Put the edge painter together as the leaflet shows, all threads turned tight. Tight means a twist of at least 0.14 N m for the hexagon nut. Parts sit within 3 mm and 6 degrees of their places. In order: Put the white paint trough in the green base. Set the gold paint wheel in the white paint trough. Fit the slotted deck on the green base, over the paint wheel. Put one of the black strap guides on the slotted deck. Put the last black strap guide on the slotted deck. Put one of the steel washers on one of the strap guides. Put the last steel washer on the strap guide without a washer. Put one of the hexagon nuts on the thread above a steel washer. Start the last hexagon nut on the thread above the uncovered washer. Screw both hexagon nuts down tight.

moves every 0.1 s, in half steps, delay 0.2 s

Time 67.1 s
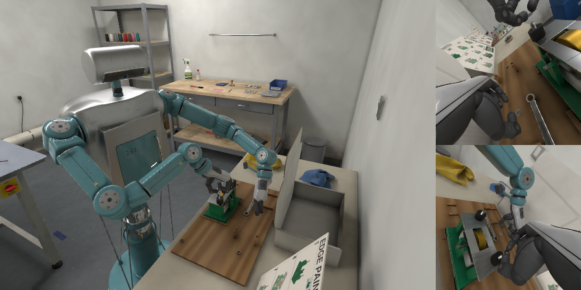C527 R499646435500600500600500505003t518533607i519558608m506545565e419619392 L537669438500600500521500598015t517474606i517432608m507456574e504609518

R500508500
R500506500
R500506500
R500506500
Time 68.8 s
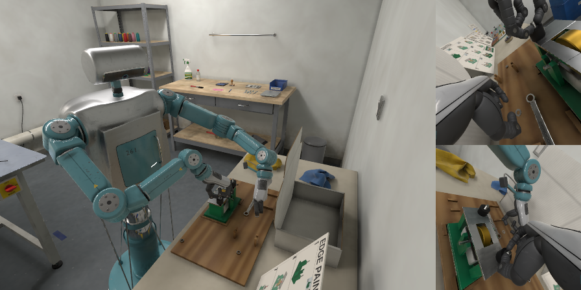C527 R499652435500600500600500505003t518533607i519558608m506545565e418622393 L537669438500600500521500598015t517474606i517432608m507456574e504609518

hold
Rt499503498i500496499 L500502500
Rt499501499i500498499 L500512500
Rt500499500i501500500 L500522500
Ri500501500 L500532500
R500498500t501498500i500502500 L500536500
R500488500t500497500i499503500 L500530500
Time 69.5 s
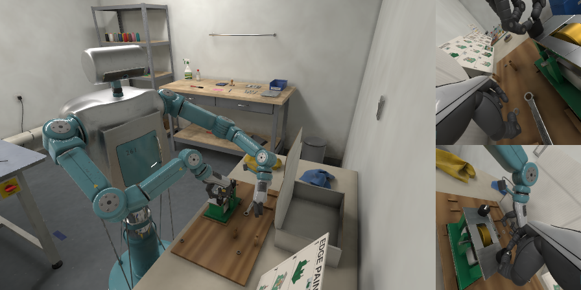C527 R499651435500600500600500505004t518532607i519558608m506545565e418622393 L537672438500600500521500598015t517474606i517432608m507456574e504610517

R497476497500496500500t500496501i499506500m500500502 L499518499
R477468480500484500500t499497500m500499505 L500510500
R455468462500474500500t499499500m500500506
R435490445500468500500t499499499i499502500m500500506
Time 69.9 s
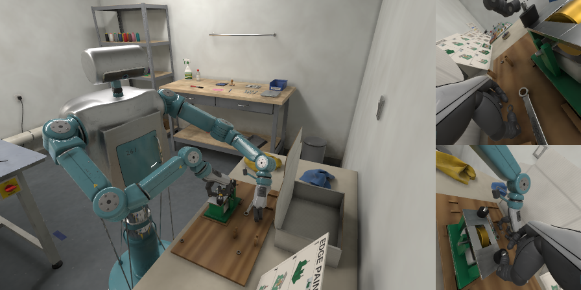C527 R499648435500600500600500508010t518529607i518563608m506545566e418620392 L537678438500600500521500598015t517474606i517432607m507456574e502613515

R426514438500464500500i500501500m500500505
R422534436501462501500i500501500m500500502 L499502501
R424544436501462501500m500500502
R428554441500462500500
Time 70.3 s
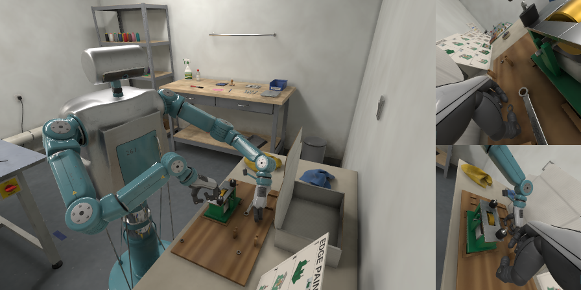C527 R485647423500600499595500532012t517528606i517566608m506544573e406620380 L537678438500600500521500598014t517474606i517433607m507456574e502613514

R432560445500462500500
R442566453501464501500
R455566462501468501500
R474554477500476500500 Li499500501
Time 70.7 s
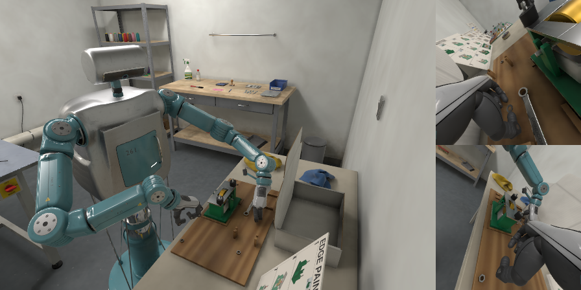C527 R470659411501600500582500557012t517527606i517566608m506544574e387621371 L537678438500600500521500598014t517474606i517432607m507456574e502613515

R488536489499486501500
R497518497499494501500
hold
hold
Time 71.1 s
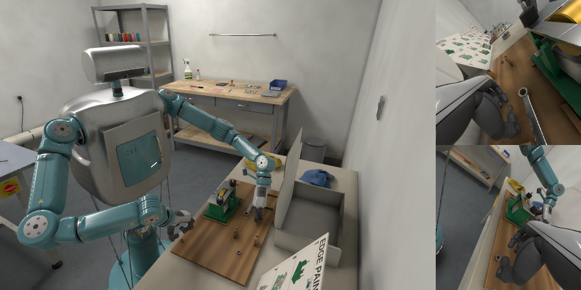C527 R464669407500600500573500568012t517527606i517566608m506544574e380623370 L537678438500600500521500598014t517474606i517433607m507456574e502613515

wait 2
L501504501
R500500500 Lt500495500i500505501
Li501505500
hold
Li501505500
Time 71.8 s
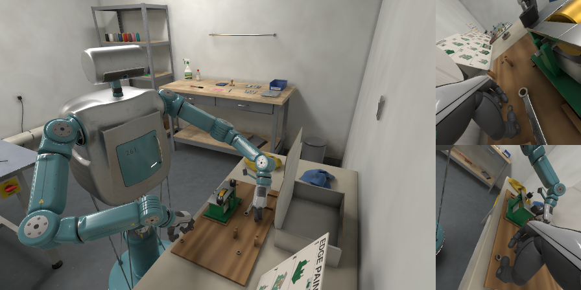C527 R465669407500600500573500568012t517527606i517566608m506544574e380623370 L537678438499600499521501598011t517472606i517435608m507456574e502613515

L500504500
L500504500t500498500i500504500
Lt500497500i500504500
Li500504501
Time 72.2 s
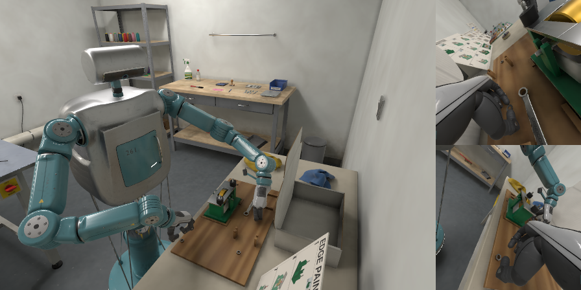C527 R465669407500600500573500568012t517527606i517566608m506544574e380623370 L537678438500600500521501598006t517469606i519440607m507456574e502613515

L501506501t501500500i500500501
Lt501499499i500501499m500500499
L500506503501500499500t501497498i501502498m500500497
hold
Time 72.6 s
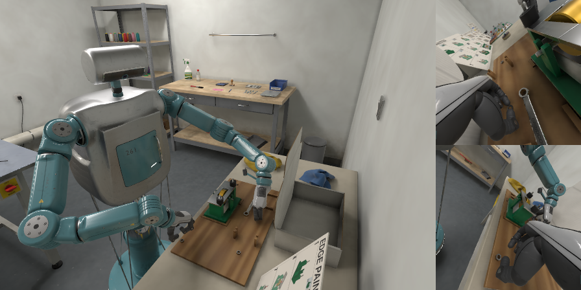C527 R465669407500600500573500568012t517527606i517566608m506544574e380623370 L537678438500600499521501598004t517468607i518442608m507456574e502613514

Lt500497499i500504499m500500497
Li500504499m500500497
Lm500500497
hold
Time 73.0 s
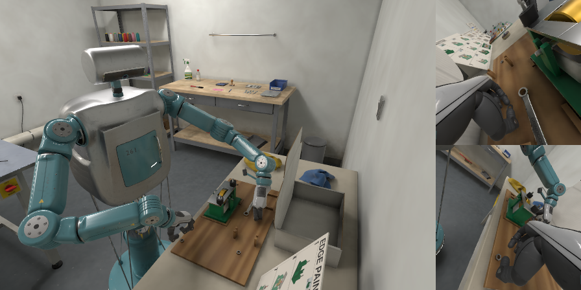C527 R465669407500600500573500568012t517527606i517566608m506544574e380623370 L537678438500600500521500598003t518467606i518441607m507456570e502613515

Lm500500497
L501502501
L501496501
L501484501500498500500m500499498
L499468501500494500500
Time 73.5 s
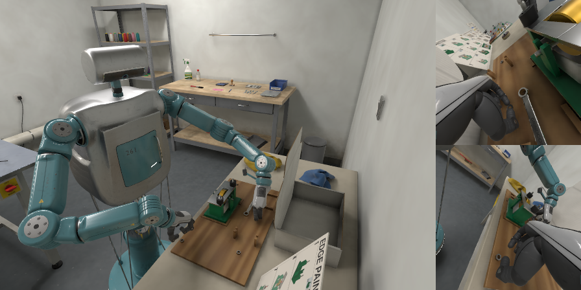C527 R465669407500600500573500568012t517527606i517566608m506544574e380623370 L537678438500600500521500598003t518467606i518441607m507456566e502613515

L492448509500488500500
L479430521500480500500
L467420535500472500500
L455418548500468500500
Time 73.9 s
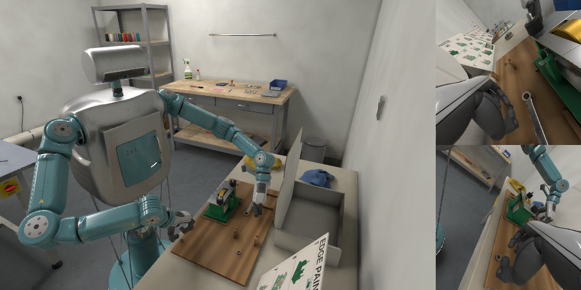C527 R465669407500600500573500568012t517527606i517566608m506544574e380623370 L536672439500600500517500599004t518467607i518441608m507455565e504611520

L444422555499466501500
L438428560500466503500
L438438560500468503500e492464582
L441450557500470503500e489468572
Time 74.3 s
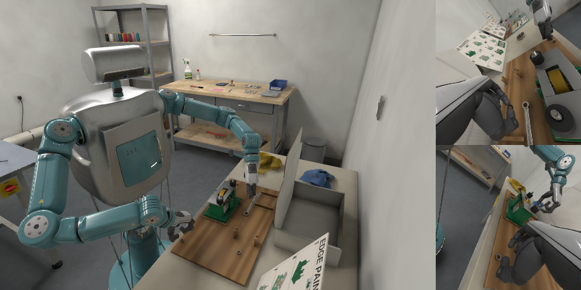C527 R465669407500600500573500568012t517527606i517566608m506544574e380623370 L528655449501600500494500600004t518467607i518441608m507455565e506604541

L452468548500476503500
L468488531501486501500
L484500515501492501500
L493504504
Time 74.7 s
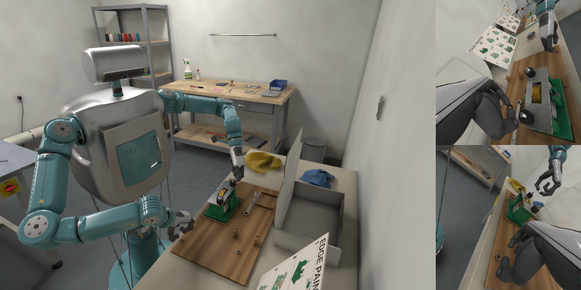C527 R465669407500600500573500568012t517527606i517566608m506544574e380623370 L516644461501600500473500596004t518467607i518441608m507455565e504598557

L497502503
L499502501
hold
hold
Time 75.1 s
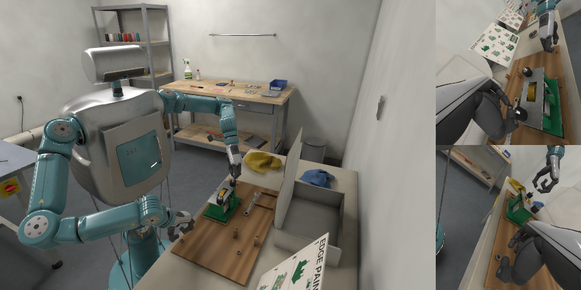C527 R465669407500600500573500568012t517527606i517566608m506544574e380623370 L513644463500600500469500595004t518467607i518441608m507455565e503598559

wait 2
L500502500
L500506500
L500510500
L501512499
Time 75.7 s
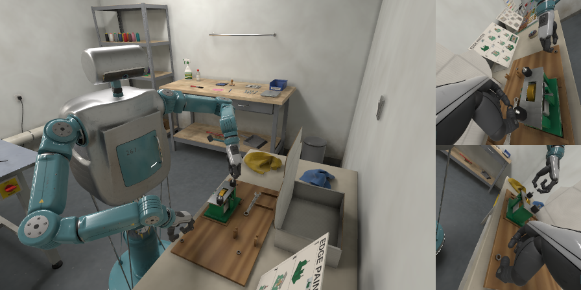C527 R465669407500600500573500568012t517527606i517566608m506544574e380623370 L513645463500600500469500595004t518467607i518441608m507455565e503598559

L500512497
L499512499
L500508500
L501506501
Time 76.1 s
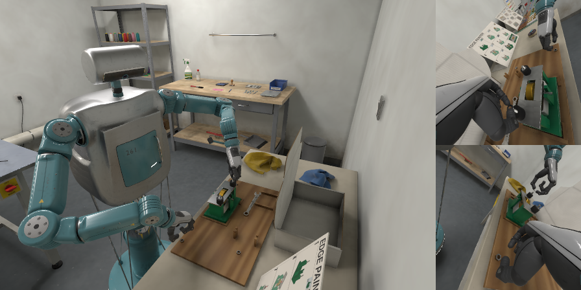C527 R465669407500600500573500568012t517527606i517566608m506544574e380623370 L513647463500600500469500595004t518467607i518441608m507455565e503599559

L500506500
L500506500
L500506500
L500506500
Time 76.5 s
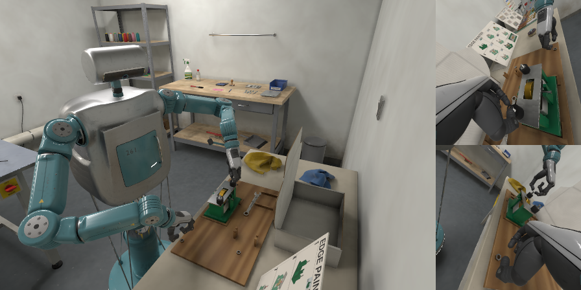C527 R465669407500600500573500568012t517527606i517566608m506544574e380623370 L513648463500600500469500595004t518467607i518441608m507455565e503599559

L500508500
L500508500
L500508500
L500508500
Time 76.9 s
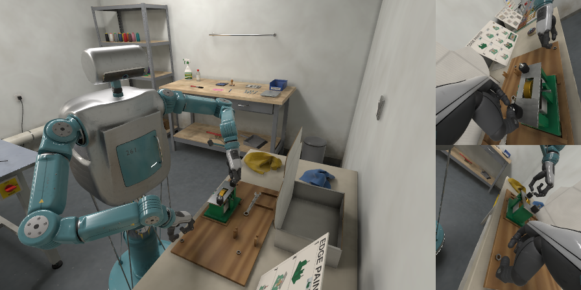C527 R465669407500600500573500568012t517527606i517566608m506544574e380623370 L514650463500600500469500595004t518467607i518441608m507455565e503600558

L500510500
L500508500
hold
L500500500
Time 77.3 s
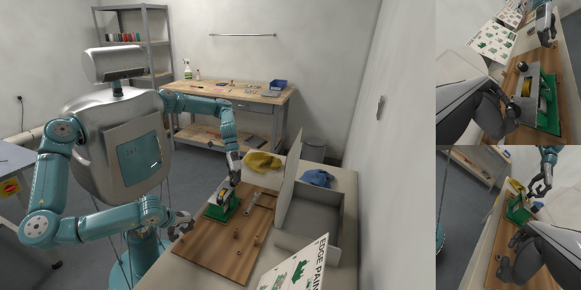C527 R465669407500600500573500568012t517527606i517566608m506544574e380623370 L514652463500600500469500595004t518467607i518441608m507455565e503601558

hold
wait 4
R500512500 Lt499499499i500502499
R499524501 Lt500499500i500501500
R499534501 Lt500501500i500499500
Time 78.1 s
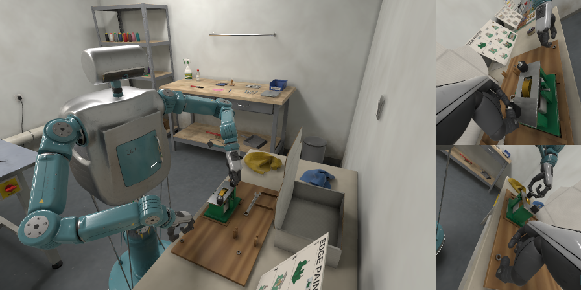C527 R465669407500600500573500568012t517527606i517566608m506544574e380623370 L514652463500600500469500595004t518467607i518441608m507455565e503601558

R499536501 L500498500t500502500i500498500
R500530500 L500490500t500503500i499497500
R500518500 L500476500t500505500i499494500m500500502
R500508500 L500458500t500503500m500501505
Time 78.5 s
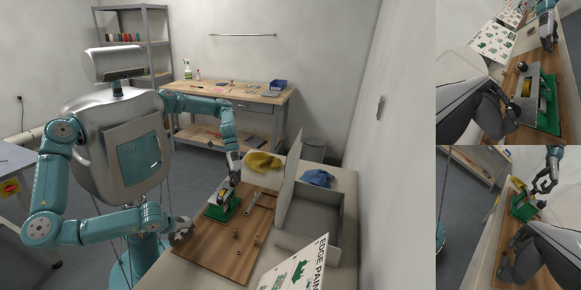C527 R464676407500600500573500568012t517527606i517566608m506544574e380625371 L514651463500600500469500595006t517468607i518440608m507455565e503601558

R500504500 L500446500t500501500m500501507
L500452500t500501500i500498500
L500468500m499500504
L500484500m499500503
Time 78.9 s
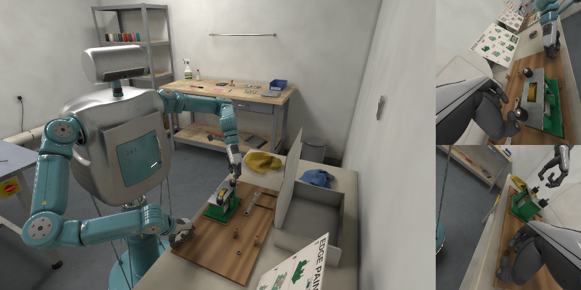C527 R465678407500600500573500568012t517527606i518566607m506544574e380626372 L514642463500600500469500595011t517472607i517435608m507456570e503598559

hold
hold
Ri499501501
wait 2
R500500500t500503500i500498501
Rt500505501i500496501
Rt500505500i500495500
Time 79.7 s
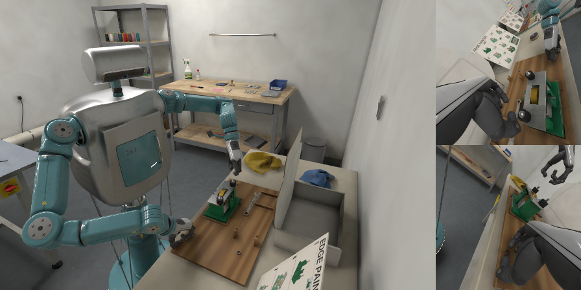C527 R465678407500600500573500568012t517527606i517566607m506544574e380626372 L514639463500600500469500595013t517473607i518434608m506457574e504596558

Ri501495500
R499500499i501495500
Rt500501500i500495500
Rt500502500i500495500
